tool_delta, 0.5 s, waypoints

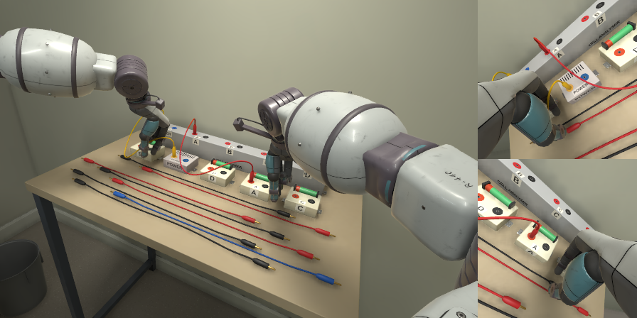R 148 415 595, 4 97 -26, 41 22 89, 9, tips 22 37 153, 23 79 155, 9 54 93. L -241 417 766, -21 97 -16, -36 -22 -91, 9, tips 21 -37 153, 23 -78 154, 8 -54 94. Base. Camera 483, 5 48 88, 99 -11 0

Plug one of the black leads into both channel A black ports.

R502503514500500500499t500500500i500501500m500500500 L502497514500500500501t500500500i500500500m500500500 B500500500
